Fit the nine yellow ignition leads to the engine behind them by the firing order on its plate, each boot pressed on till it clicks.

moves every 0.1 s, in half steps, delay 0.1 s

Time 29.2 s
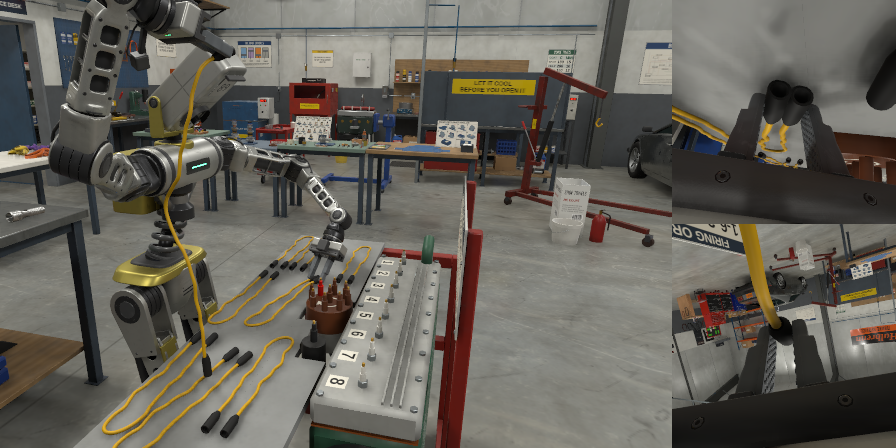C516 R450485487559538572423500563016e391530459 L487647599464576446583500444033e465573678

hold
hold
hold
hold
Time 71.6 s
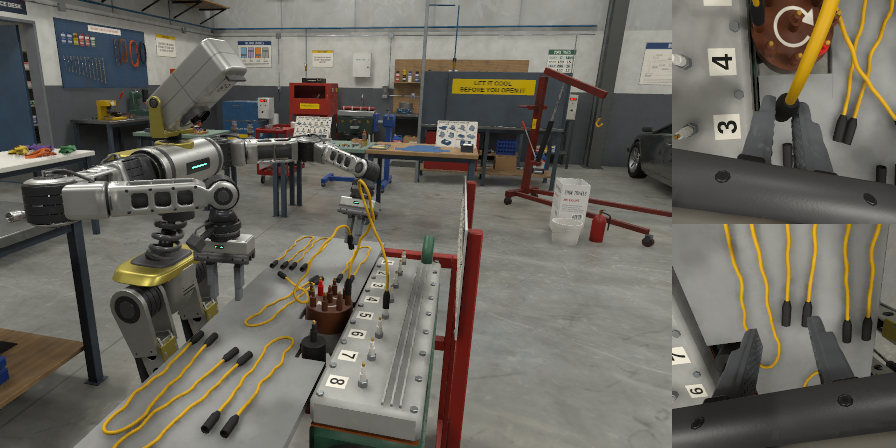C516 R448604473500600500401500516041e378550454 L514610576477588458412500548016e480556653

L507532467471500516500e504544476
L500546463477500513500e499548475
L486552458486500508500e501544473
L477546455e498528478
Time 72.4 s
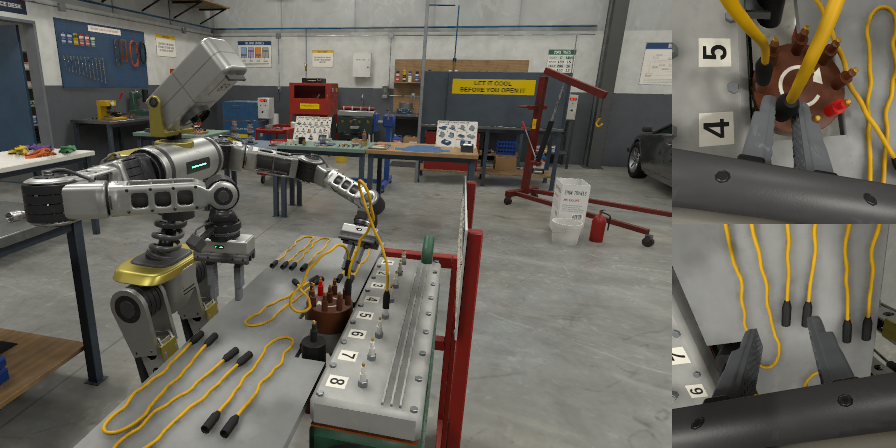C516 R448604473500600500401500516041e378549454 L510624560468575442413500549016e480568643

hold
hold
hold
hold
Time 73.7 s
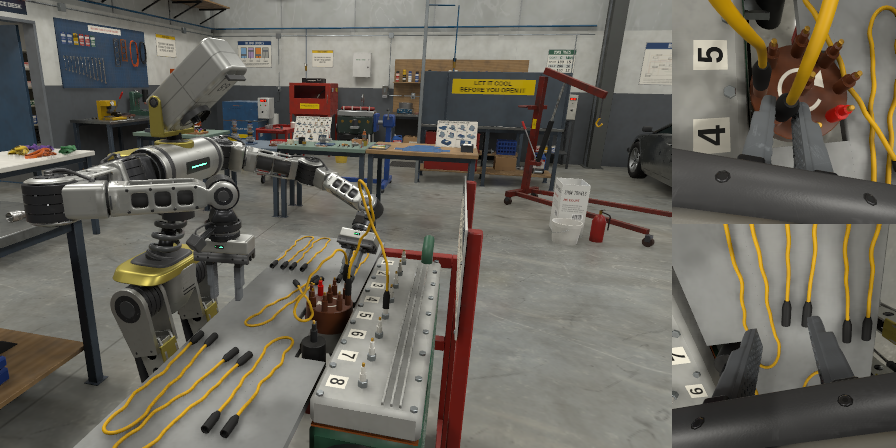C516 R448604473500600500401500516041e378549454 L510627560467574441413500549016e480570643

L500516500
L500514500
L500514500
L501512502
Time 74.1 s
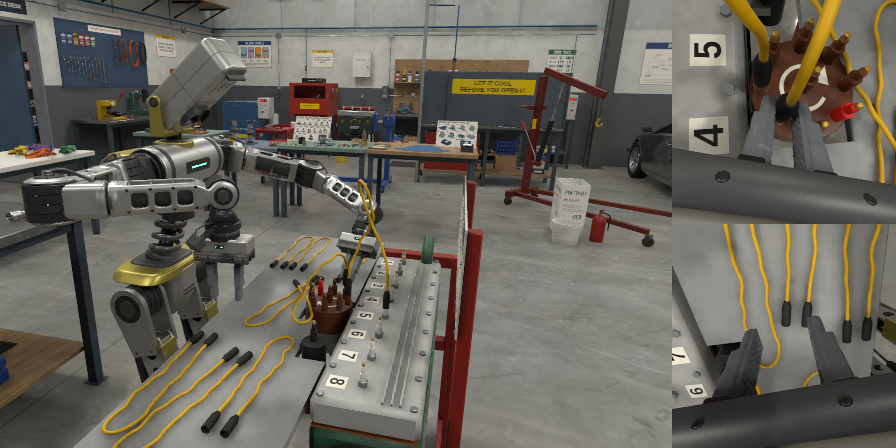C516 R447604473500600500401500516041e378549454 L510630560468574441412500548016e479572642

hold
hold
L501522502
L501534502
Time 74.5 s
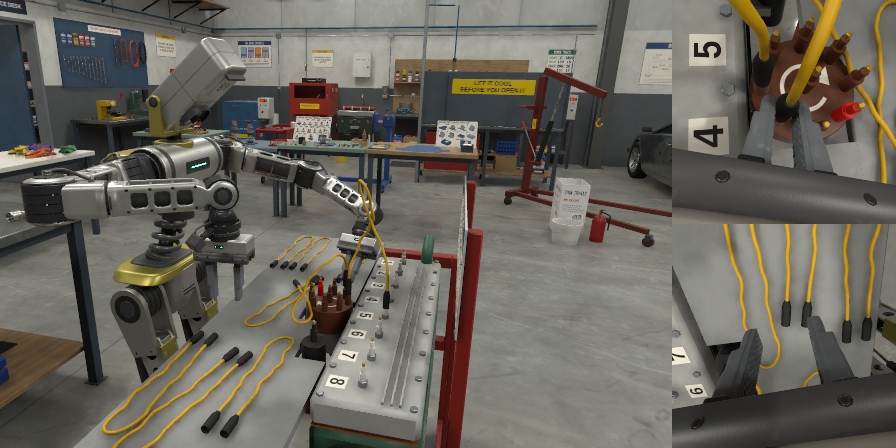C516 R447604473500600500401500516041e378549454 L510630559467573441413500549016e479572642

L501538502
L501544502
L501544502
L501542502
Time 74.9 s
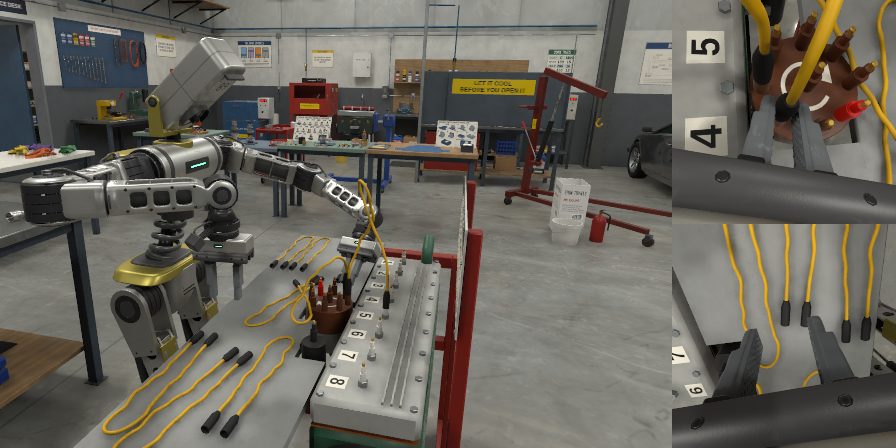C516 R447603473500600500401500516041e378549454 L510632559467572440413501549016e479574641

hold
hold
L501530502
L501516502e501494504
L501504502e504486505
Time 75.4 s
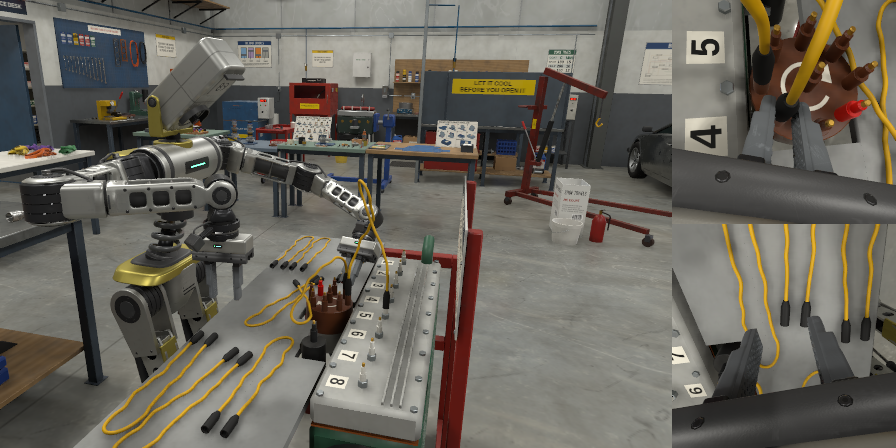C516 R447604473500600500401500516041e378549454 L510632559467573440413500549016e479573641

L501496502
L501494502
hold
hold
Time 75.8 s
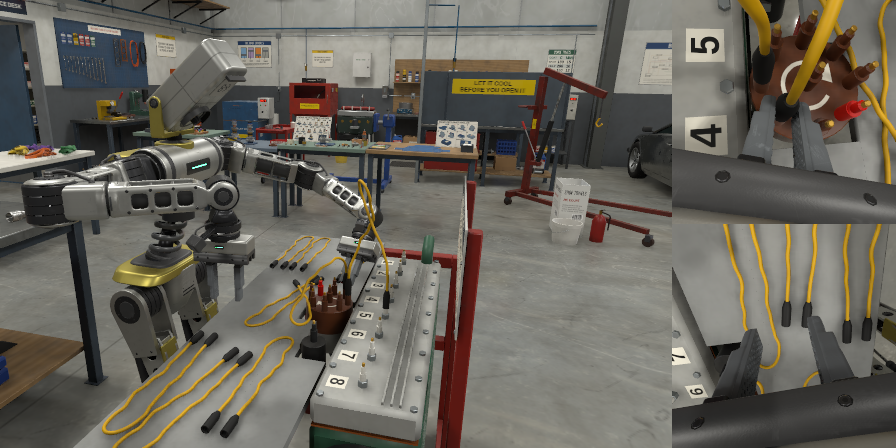C516 R448604473500600500401500516041e378550454 L510632559467574441413500549016e479572642

hold
L501494502500500500511
hold
hold
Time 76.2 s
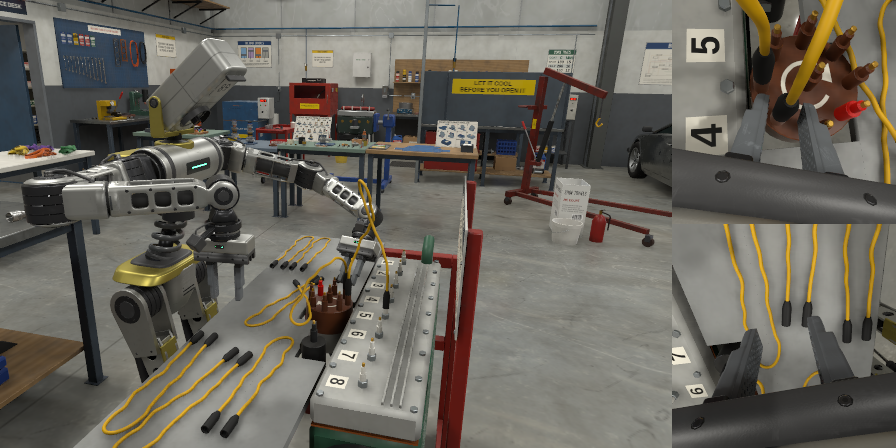C516 R448603473500600500401500516041e378549454 L510632560468574441413500548027e479572642

hold
L505492509
L513476523
L520456536
L525438545
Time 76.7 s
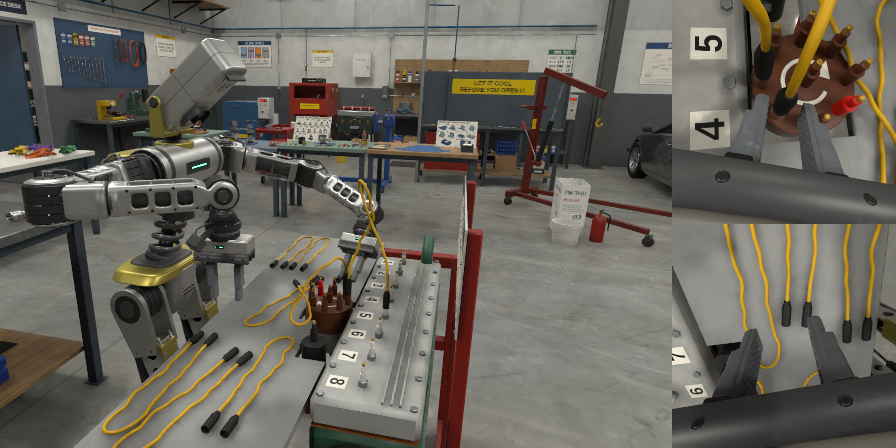C516 R448604473500600500401500516041e378549454 L512628563468574441413500548027e480569645

L522430548503500497500
L514430550513500494500e503446532
L504444543522500490500
L492466531527498484500
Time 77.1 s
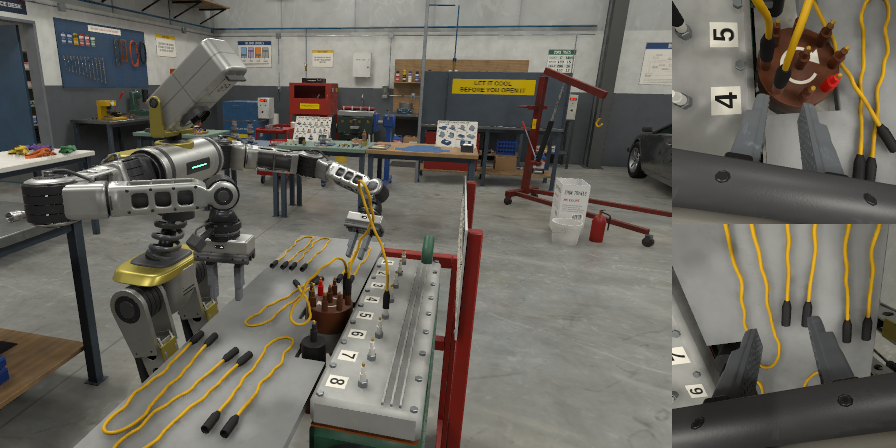C516 R448604473500600500401500516041e378550454 L516613573470579446412500548027e480559652

L484484525531498483500
L482488524533498483500
L479488522533498483500
L477488523533498485500e497450497
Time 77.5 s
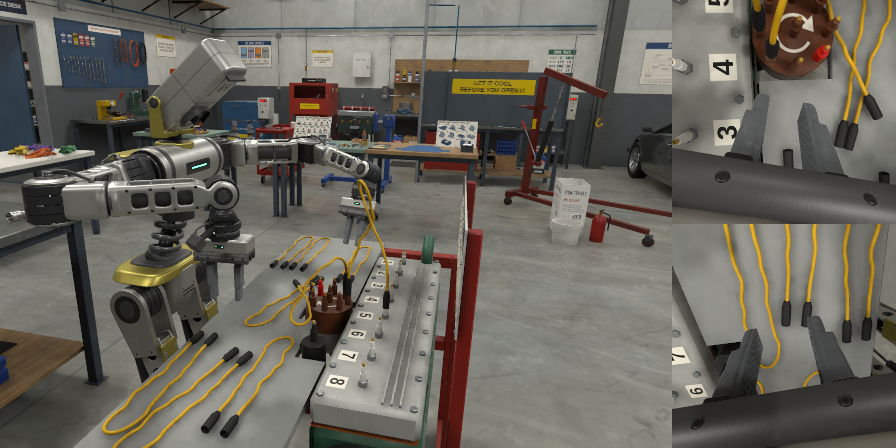C516 R448604473500600500401500516041e378550454 L513609579482592465412501547027e479550655

L472488525533498485500e496450495
L462488527533498485500
L448492531533496485500
L433496533533494485500
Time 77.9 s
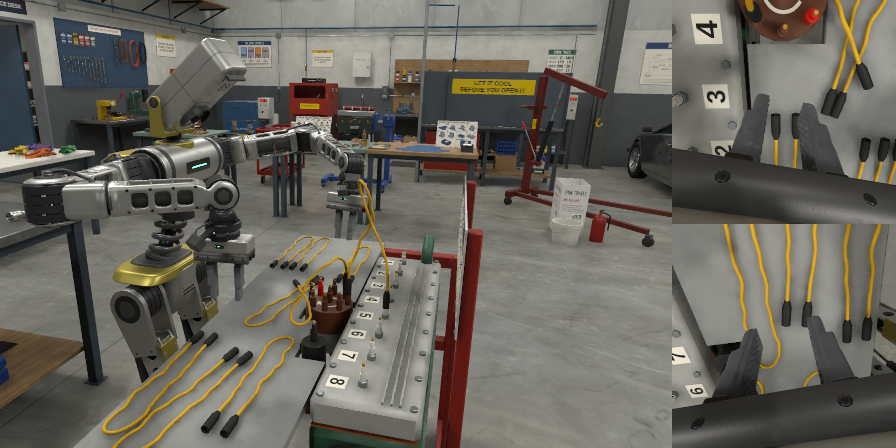C516 R448604473500600500401500516041e378549454 L505607585494599489411500545027e478540655

L424502532531492485503
L421508528530488488500e496470487
L431516521526480491506e500474471
L453522511523474492500
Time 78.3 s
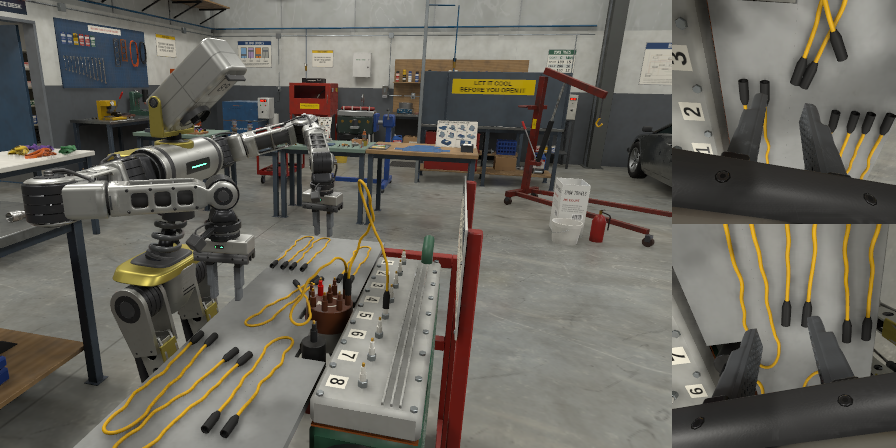C516 R448604473500600500401500516041e378549454 L489608591505599511408500538036e477533653

L469524502519470495503
L477524498518468497500
L481524497518466499500
L481524497518468499500
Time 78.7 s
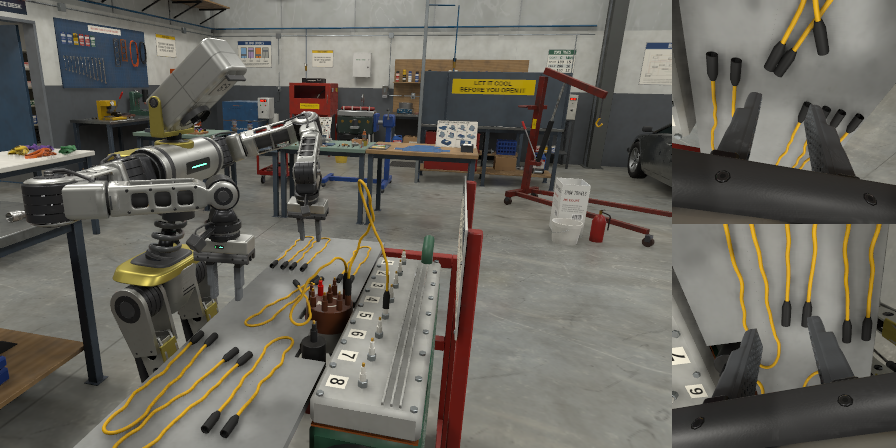C516 R448604473500600500401500516041e378549454 L483613592505596527401500516039e479534643

L481524499518468499504
L479524500516468500500
L479524498517468501510
L479526498518468503500
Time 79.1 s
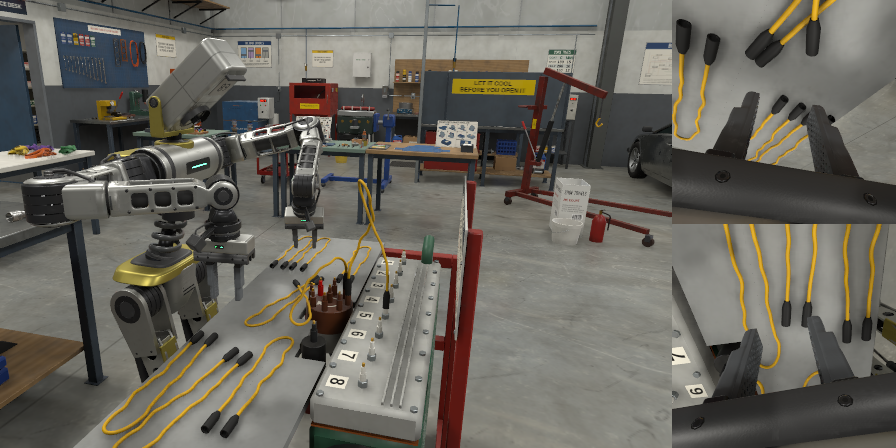C516 R448604473500600500401500516041e378549454 L478618591497592540400500492053e480538634

L481532497518470503515e502522464
L481538497516470504500
L485546498514476504500
L492552500507486502500
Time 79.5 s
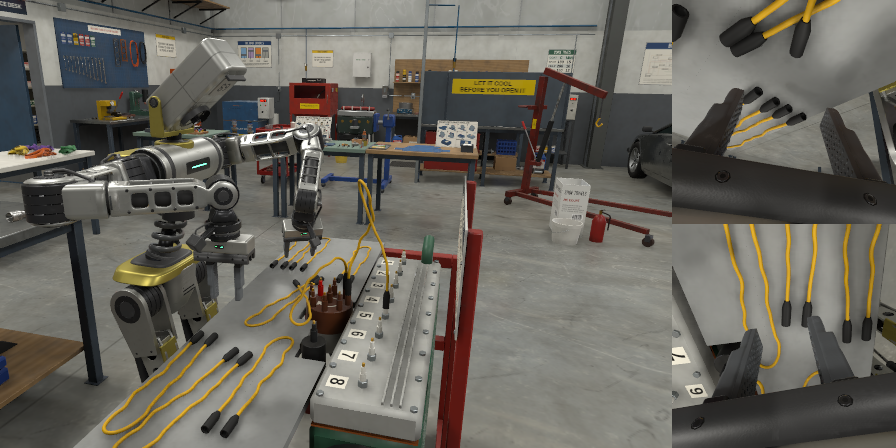C516 R448604473500600500401500516041e378549454 L474625591484586549405500469068e480545626

L496542499502494501500
L498520499
L500504500500500500503
hold
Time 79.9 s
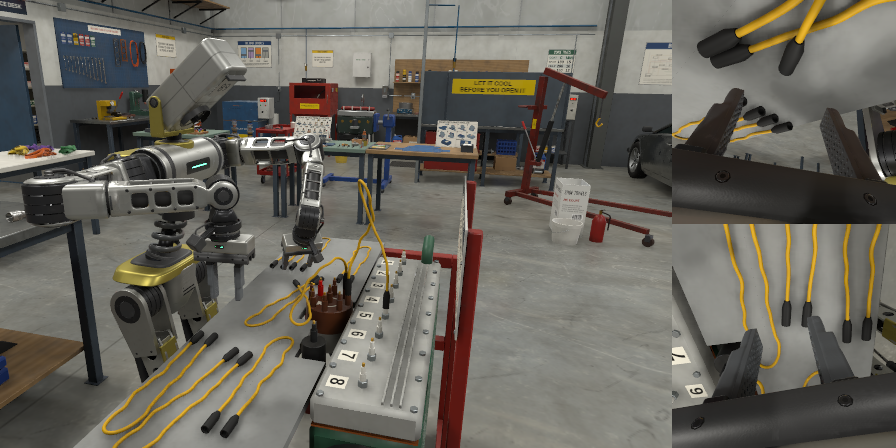C516 R448604473500600500401500516041e378549454 L473632591481584551406500465068e481549624

hold
hold
hold
L497524505498504499476
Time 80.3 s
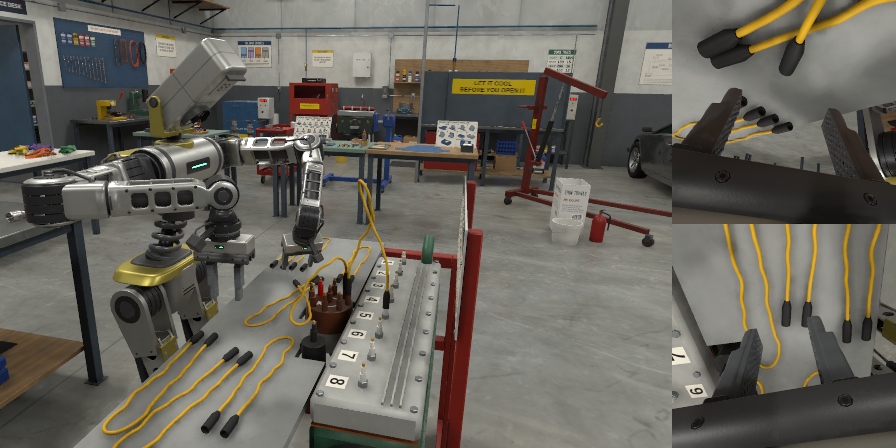C516 R448604473500600500401500516041e378549454 L473632591481584551406500465071e481549625

L494548510495508497460
L493560512496508499500e501528496
L496556509496506499500e500524492
Re500502500 L497548505e498526494
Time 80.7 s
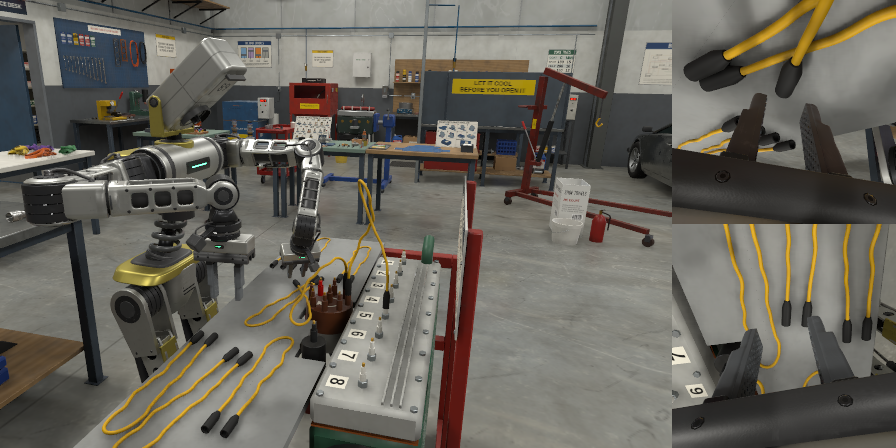C516 R448604473500600500401500516041e378549454 L472644593484586549405500470031e481554624

L498536501
L500520500
hold
hold
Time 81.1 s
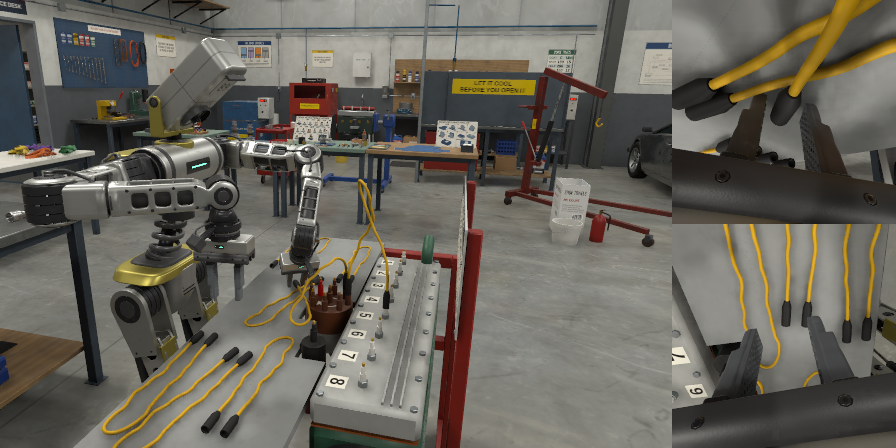C516 R448604473500600500401500516041e378549454 L472649593485586549404500471031e481557624

L500500500500500500469
L502500499
hold
hold
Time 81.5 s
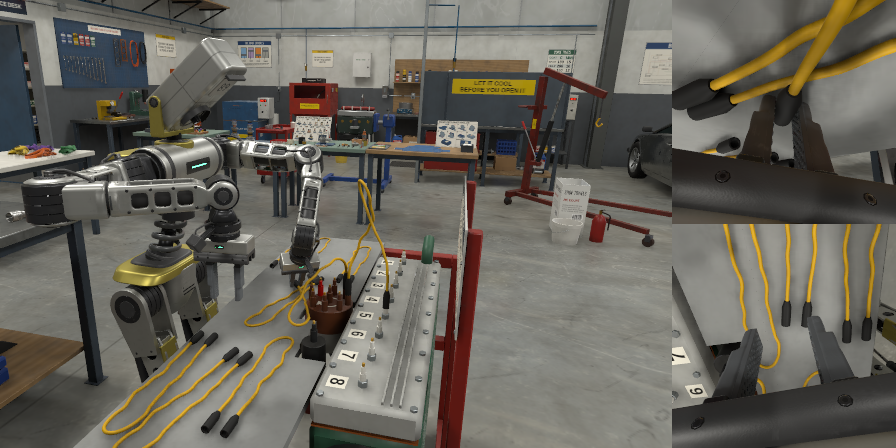C516 R448604473500600500401500516041e378549454 L472649593485586549404500471016e481557624

hold
hold
L500472500
L504442501498500499500
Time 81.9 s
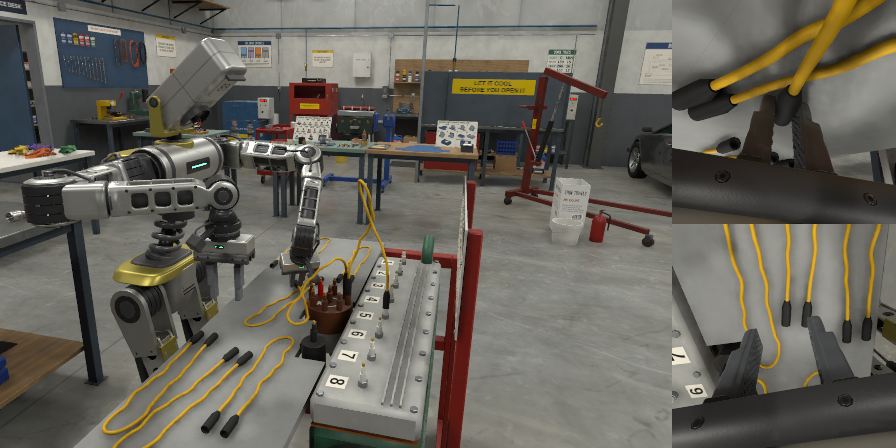C516 R448604473500600500401500516041e378549454 L472646593485586549404500471016e481556624

L516420506491498496500
L530414512484496496500e500432560
L550418515475496492500
L563426518468494490500
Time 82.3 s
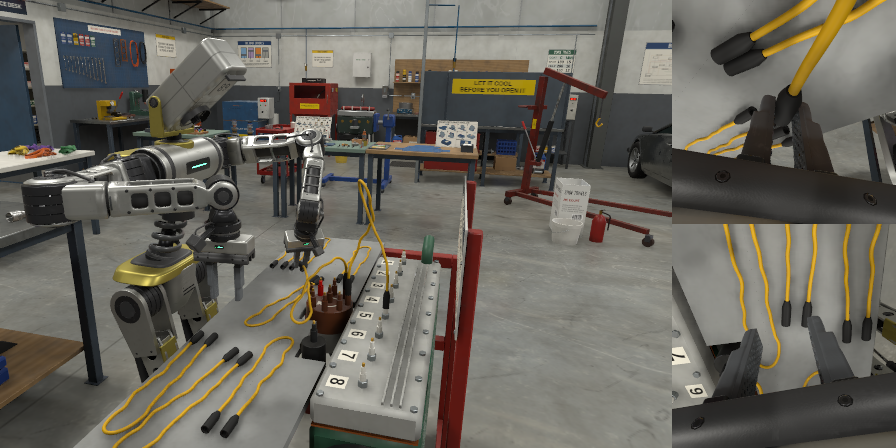C516 R448604473500600500401500516041e378550454 L479629595488592538405500469016e481543637

L566434519466494489500
L568442520465494487500
L568450520465494487500
L567458519465494487500
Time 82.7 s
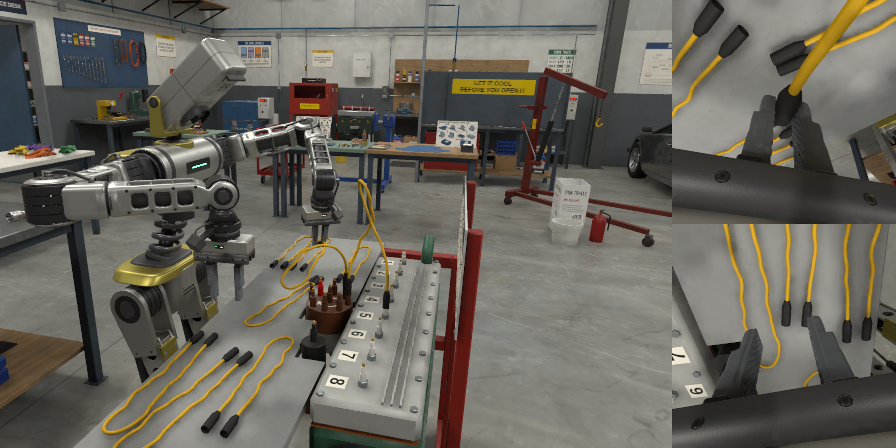C516 R448604473500600500401500516041e378550454 L493616599495599512407500464016e476537658

L567468519465492485500e470498573
L567478519465492485500
L568486520465494485500
L567494519465494485500
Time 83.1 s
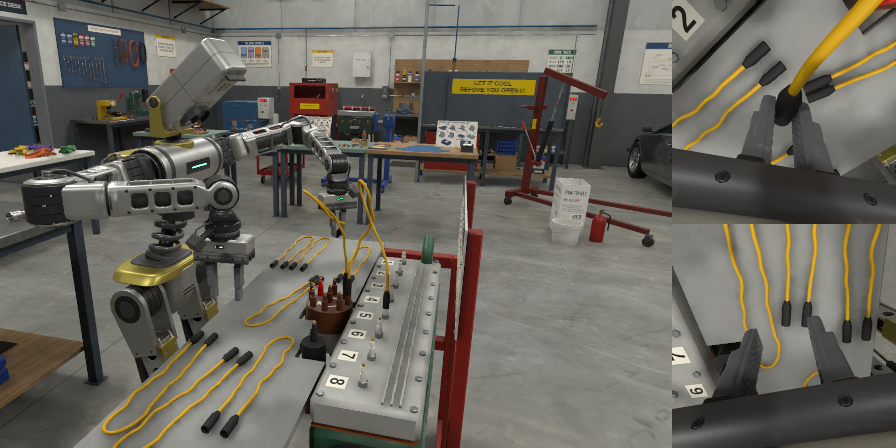C516 R448604473500600500401500516041e378550454 L508610603506599485408500460016e470539673

L567500519467494484500
L567502519467492484500
L567504519466492482500
L567506519466494482500
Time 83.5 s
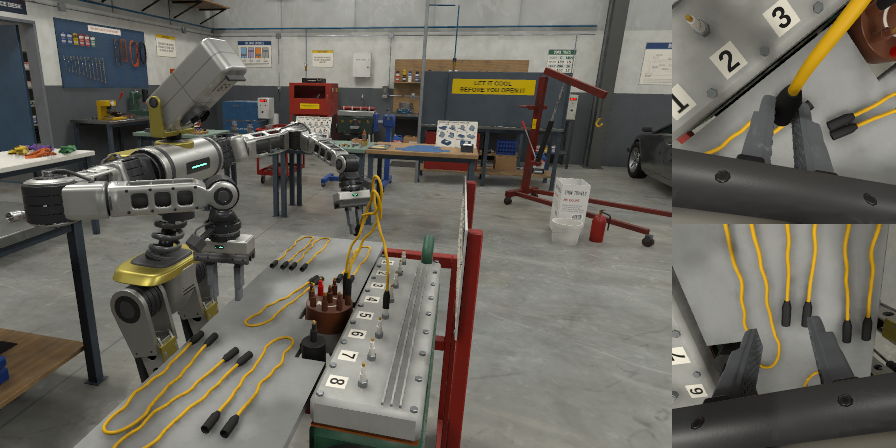C516 R448604473500600500401500516041e378550454 L522611607518591462410500455016e465546681

L567508519466494482500
L567508519466494482500
L568510520465492481500e493534510
L567514519467492480500
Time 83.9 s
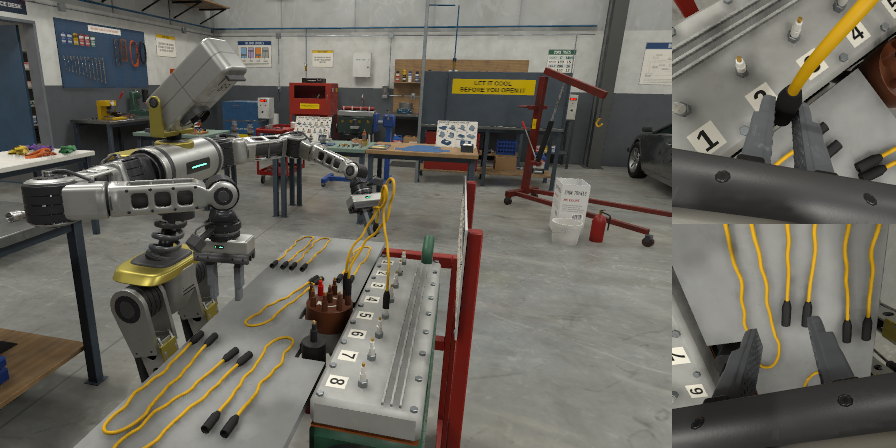C516 R448604473500600500401500516041e378549454 L537613612531575442412499452016e463554685

L563530509472494483500
L557546496478496488500
L545552477485498492500
L534546459
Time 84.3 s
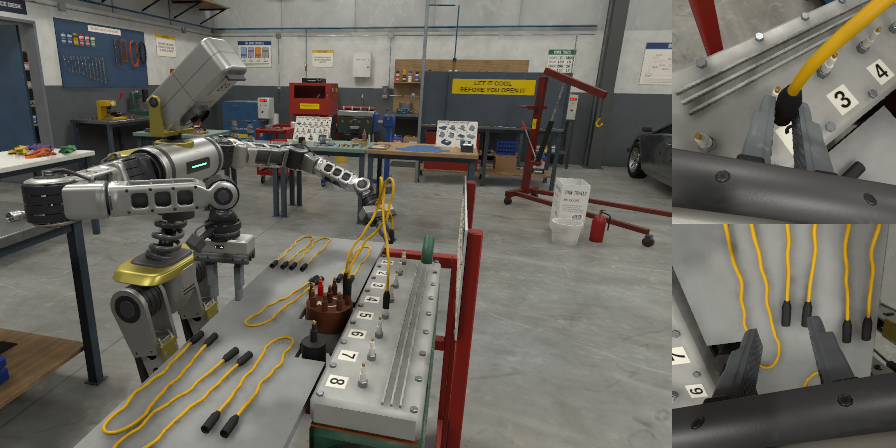C516 R448604473500600500401500516041e378549454 L549621611540561432414499449016e466566680

L526530453
L522516459
L514506477
L504502493
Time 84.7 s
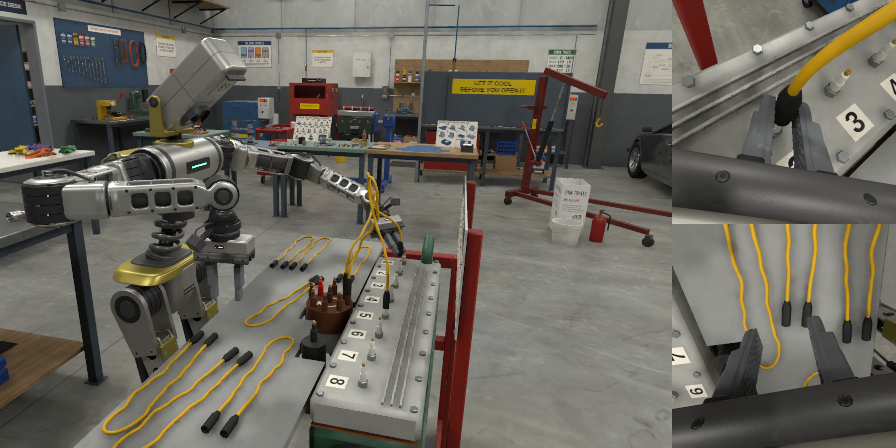C516 R448604473500600500401500516041e378549454 L554626603540561431414500449016e471570671

L500500500500498500500
hold
hold
hold
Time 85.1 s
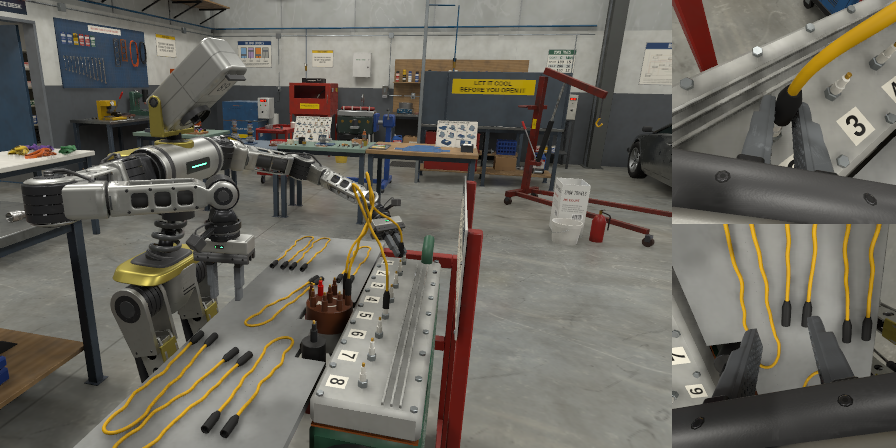C516 R448604473500600500401500516041e378549454 L554626603541561432414500448016e471570671

hold
hold
hold
hold
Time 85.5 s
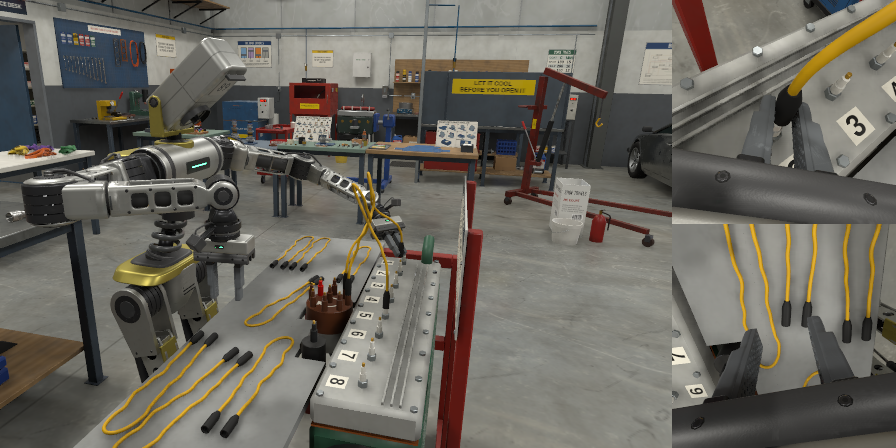C516 R448604473500600500401500516041e378549454 L554626603541561432414500448016e470570671

hold
L500508500
L500516500
L500520500
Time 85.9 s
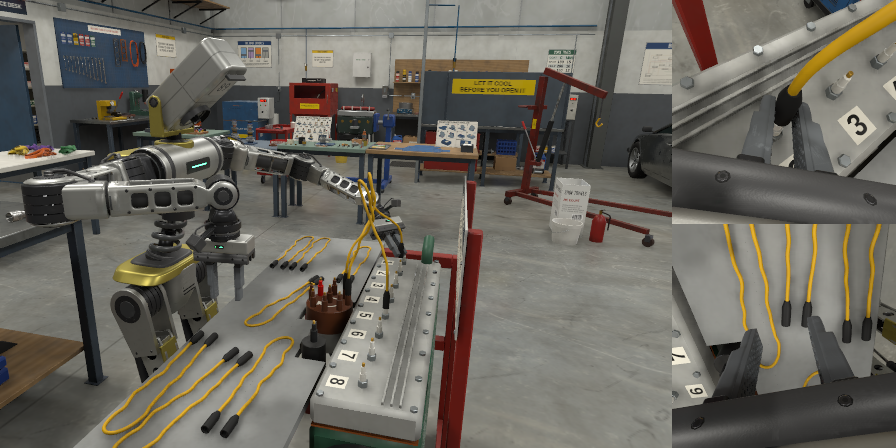C516 R448604473500600500401500516041e378549454 L554628603541561432414500448016e470571671

L500518500
L500518500
L500518500
L500514500
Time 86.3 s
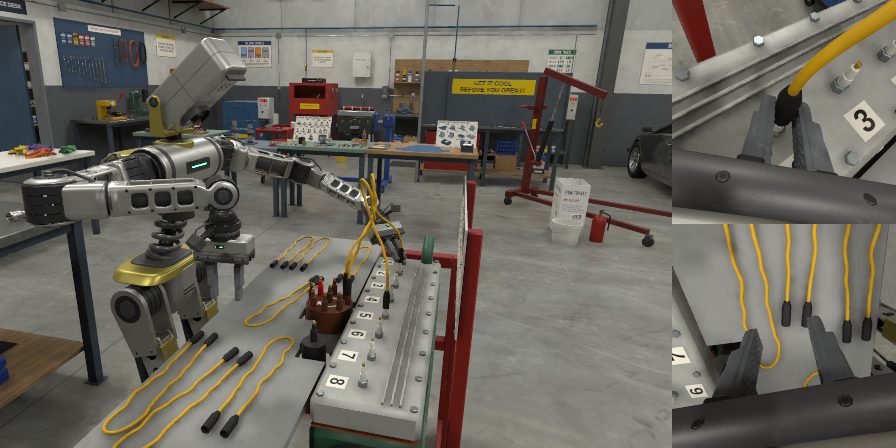C516 R448604473500600500401500516041e378549454 L554631603541560432414500448016e470574670

L498514501
L498514501
hold
hold
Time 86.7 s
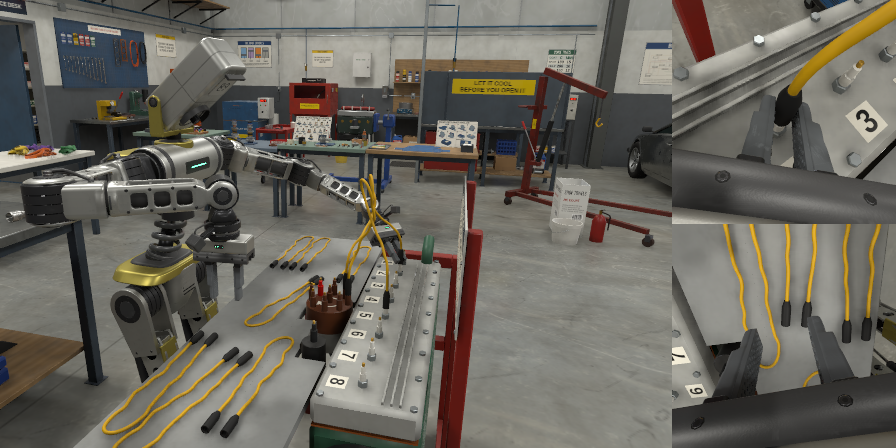C516 R447604473500600500401500516041e378549454 L554632603542560431414500448016e470575670

hold
hold
hold
L498528501e504506491
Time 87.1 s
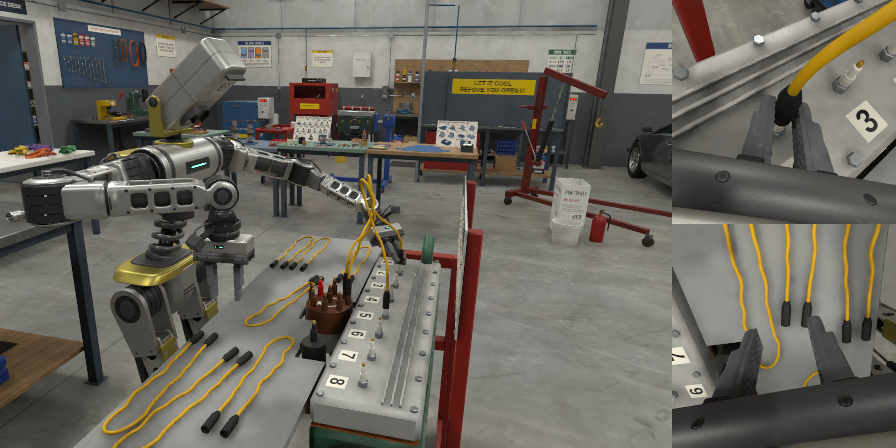C516 R447604473500600500401500516041e378549454 L554632603542560431414500448016e470575670

L498544501e502516485
L499552502e501524483
L497560503
L497564503
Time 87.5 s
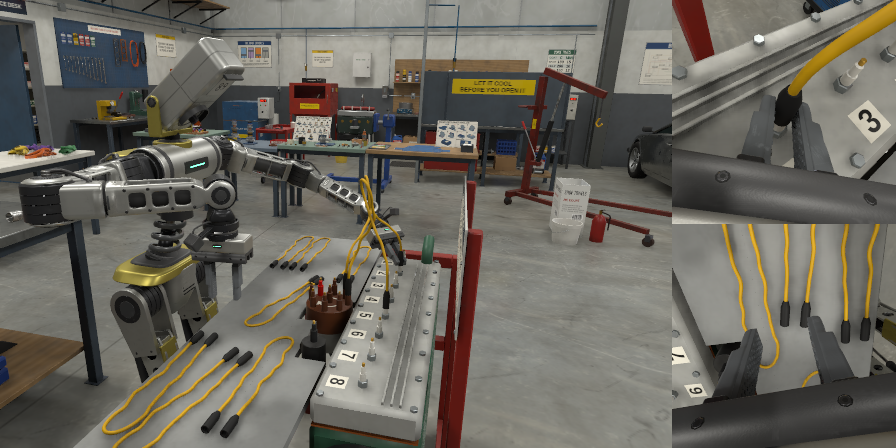C516 R447603473501600500401501516041e378550454 L554634603543557430414500448016e470577668

L499560502
hold
L499556502
L499542502
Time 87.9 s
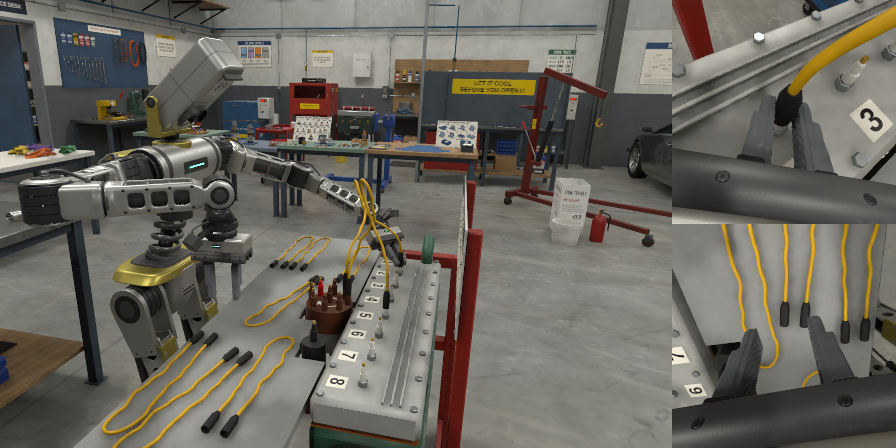C516 R446603473501600500401501516041e378550454 L554634603543557430415500448016e470578668

L499524502
L499508502
L499496502
L499494502
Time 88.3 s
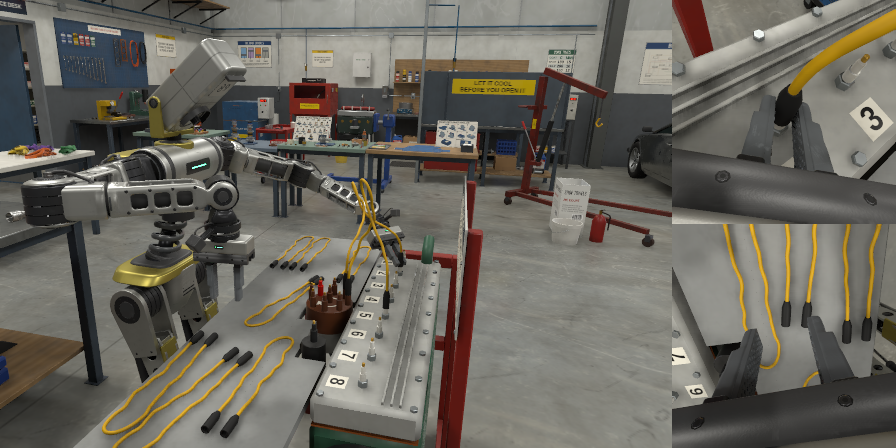C516 R448604473500600500401500516041e378550454 L554634603541560431414500448016e470575669

hold
L499492502
hold
hold
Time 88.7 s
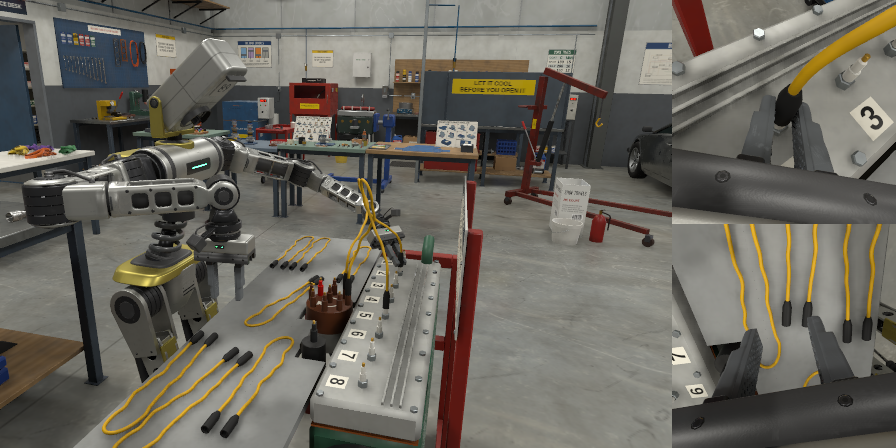C516 R448604473500600500401500516041e378550454 L554634603541560432414500448016e470575669

hold
hold
hold
L499492502500500500511
hold
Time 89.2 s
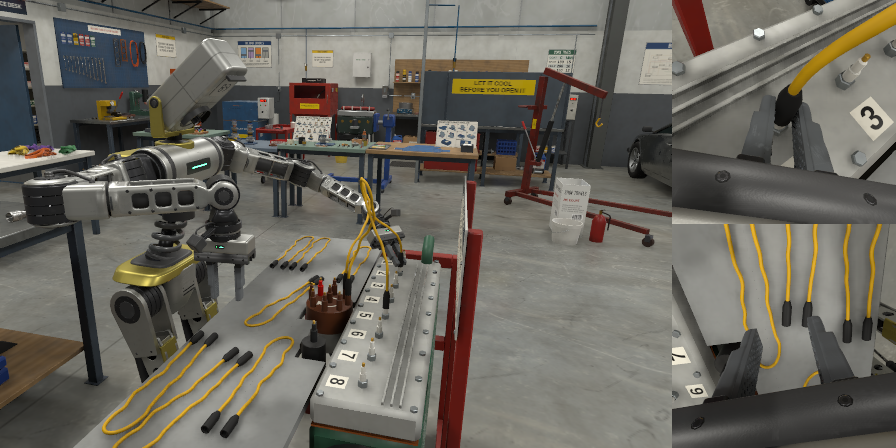C516 R448604473500600500401500516041e378550454 L554634603541560432414500448016e470575669

hold
hold
L499500502
L492484515
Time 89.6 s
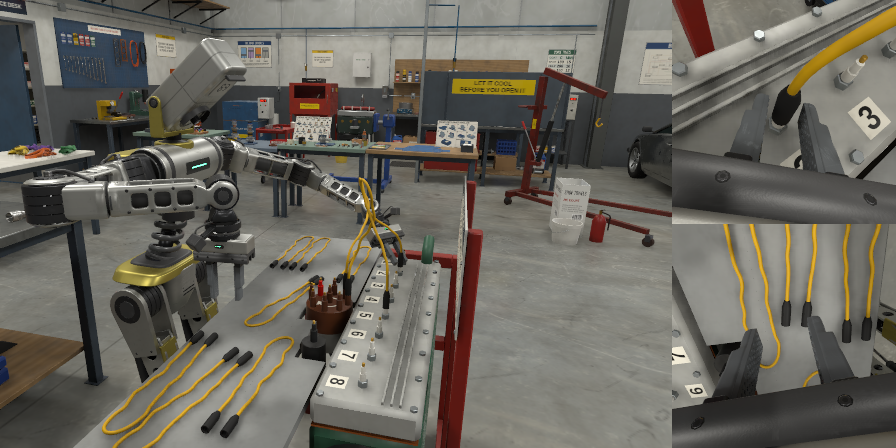C516 R448604473500600500401500516041e378550454 L554633603541560432414500448027e470574670

L481466530
L474446542e476458555
L471434544501502502500e472448556
L460430536508502506500
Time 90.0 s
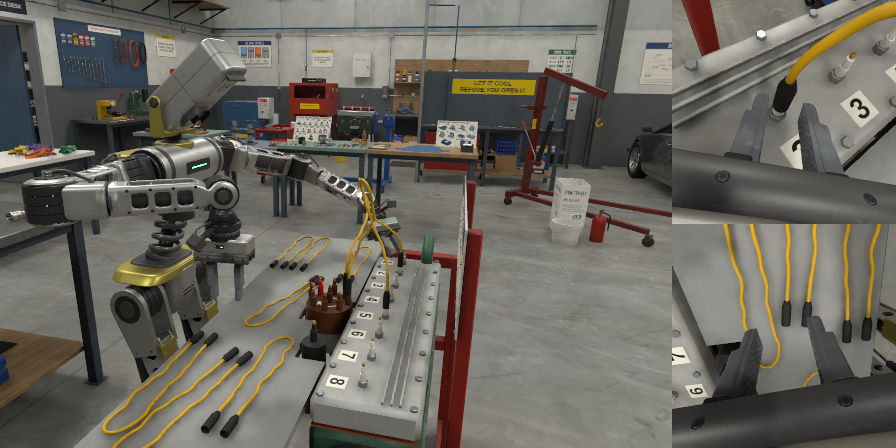C516 R448604473500600500401500516041e378549454 L550624610541560432414500448027e466566680

L446436521515504510500
L440456500525506514500
L437478484530506517500
L428488472532508518500
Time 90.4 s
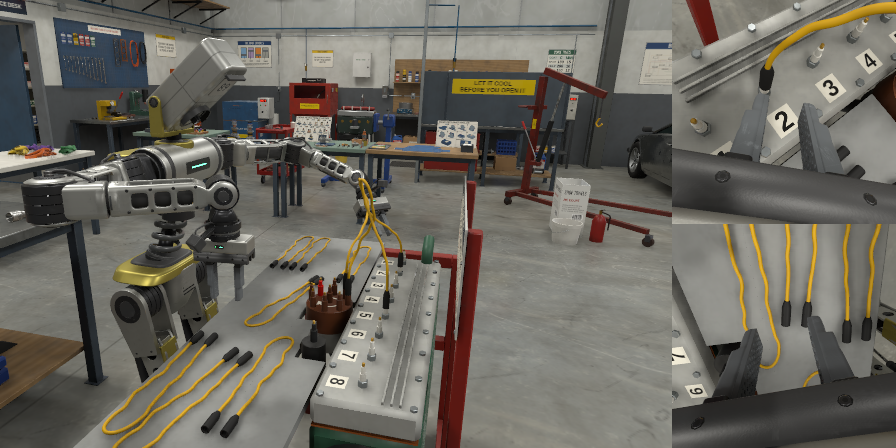C516 R447604473500600500401500516041e378549454 L538613613534572440413500451027e462554686

L415490470530508517500
L405492471524508512500e496464501
L400496470517510510500
L398504468510510507500
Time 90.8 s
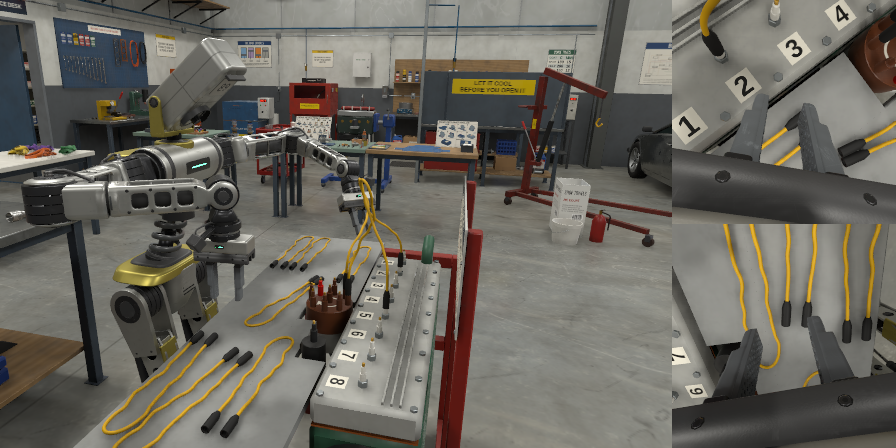C516 R448604473500600500401500516041e378549454 L519611607523586454410500456027e461547686

L400512468507510504503
L409516471509516504500
L423518478514522506506e512488484
L451518487519524509500
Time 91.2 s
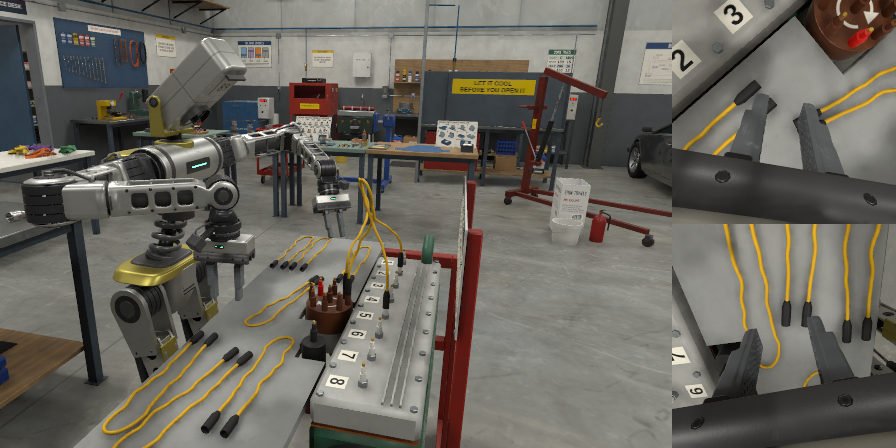C516 R447604473500600500401500516041e378550454 L499613600516590459406500466027e462546686

L476512494525524508509
L487508499526526505500
L489506499526526505500
L489508499526526505500
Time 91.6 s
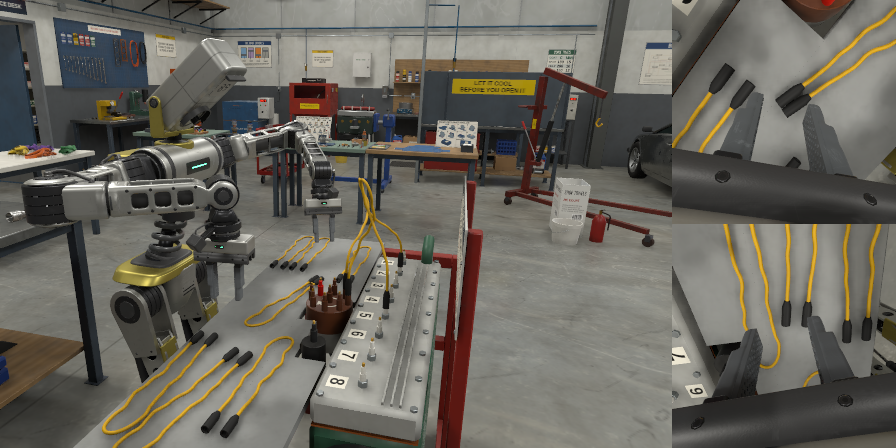C516 R448604473500600500401500516041e378550454 L493616599505596474401500484036e468542678

L489508499526526503503
L490506501527524501500
L490506501527524499500
L490506501527526499500
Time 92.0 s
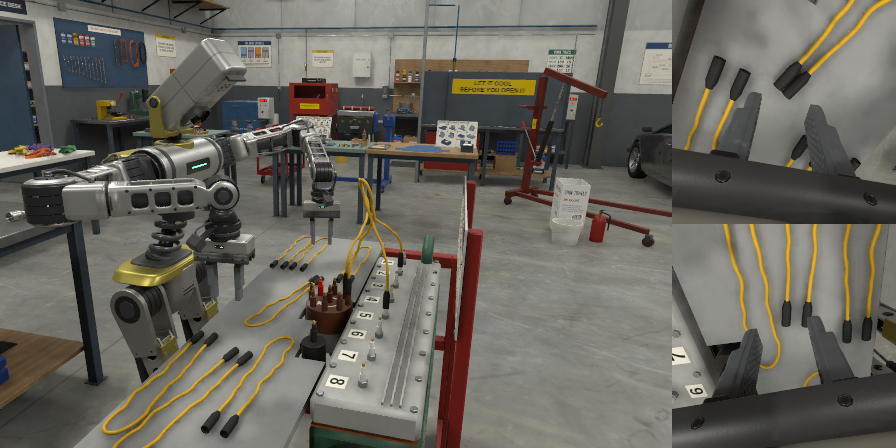C516 R448604473500600500401500516041e378550454 L491617599500600493400500502039e473540668

L490504501526526497500
L492504500528524494500e517482448
L489506499528524494505e515480444
L489506499525526493500
